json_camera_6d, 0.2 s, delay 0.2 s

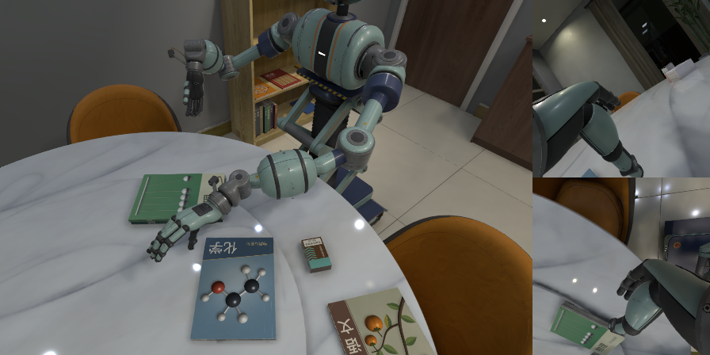R -279 -248 1101, -5 85 -53, 1 53 85, 41, tips 15 19 124, 21 75 125, 4 75 125, -12 75 121. L -222 168 741, -47 86 19, 52 10 85, 96, tips 15 13 123, 21 -106 124, 4 -106 125, -13 -107 122. Camera 716, 0 -72 -70
{"right": {"position": [-0.279, -0.248, 1.101], "rotation": [-0.998, -0.041, 0.038, 0.011, 0.528, 0.849], "gripper": 0.041, "thumb": [0.015, 0.019, 0.124], "index": [0.021, 0.075, 0.125], "middle": [0.004, 0.075, 0.125], "ring": [-0.012, 0.075, 0.121]}, "left": {"position": [-0.222, 0.168, 0.741], "rotation": [-0.711, -0.498, 0.497, 0.521, 0.103, 0.848], "gripper": 0.096, "thumb": [0.015, 0.013, 0.123], "index": [0.021, -0.106, 0.124], "middle": [0.004, -0.106, 0.125], "ring": [-0.013, -0.107, 0.122]}}

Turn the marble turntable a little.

{"right": {"position": [-0.279, -0.248, 1.101], "rotation": [-0.998, -0.041, 0.038, 0.011, 0.528, 0.849], "gripper": 0.041, "thumb": [0.015, 0.019, 0.124], "index": [0.021, 0.075, 0.125], "middle": [0.004, 0.075, 0.125], "ring": [-0.013, 0.075, 0.121]}, "left": {"position": [-0.218, 0.188, 0.758], "rotation": [-0.711, -0.493, 0.501, 0.521, 0.109, 0.846], "gripper": 0.096, "thumb": [0.015, 0.013, 0.123], "index": [0.021, -0.106, 0.124], "middle": [0.004, -0.106, 0.125], "ring": [-0.013, -0.107, 0.122]}}
